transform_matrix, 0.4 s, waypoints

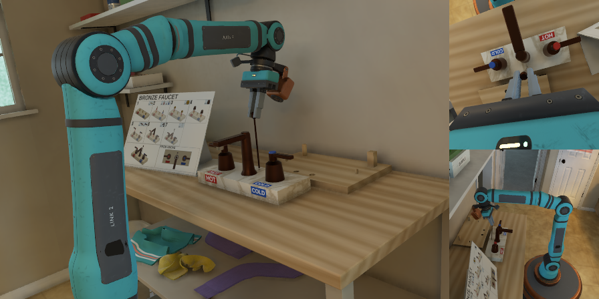R 590 109 209, -33 -1 -94, -2 100 0, 14. Base. Camera -113 -763 382, 54 81 -23, 81 -58 -11
matrix: -0.944 -0.024 -0.330 0.590 -0.024 1.000 -0.006 0.109 0.330 0.002 -0.944 0.209; gripper: 0.014
base: 0.000 0.000 0.000

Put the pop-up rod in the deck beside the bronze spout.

matrix: -0.944 -0.025 -0.330 0.590 -0.024 1.000 -0.006 0.109 0.330 0.002 -0.944 0.198; gripper: 0.007
